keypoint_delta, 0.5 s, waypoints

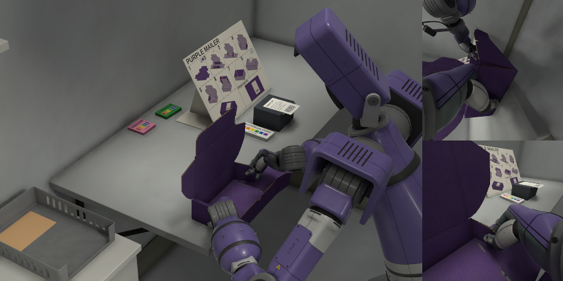R 124 1237 1716, -56 82 9, 3 -9 100, 0, tips 26 44 122, 20 54 126, 4 51 124, -12 45 120. L 3 1250 1493, -50 77 40, -57 6 -82, 6, tips 15 -37 123, 21 -58 124, 4 -59 124, -13 -59 121. Base. Camera 1273, 0 54 84, 100 0 0

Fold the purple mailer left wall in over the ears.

R498510502505504497505504497t495529484i499479490m501493496r500499499 L509527494486481517480482507t502492498i500503499m500501499r500500500 B500500500
